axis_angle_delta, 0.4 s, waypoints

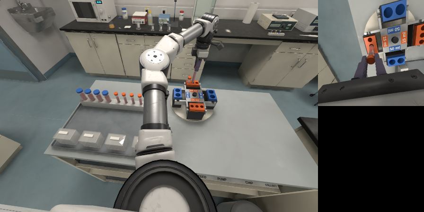R 888 -141 211, 2 0 -100, -100 -5 -2, 20. Base. Head 6 50. Camera 247 8 609, 64 7 -77, 11 -99 0

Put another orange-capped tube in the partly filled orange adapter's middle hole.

position: 0.0 0.1 -4.7; rotation: 0.54 -0.56 -0.63 0.2; gripper: 0.0
base: 0.0 0.0 0.0
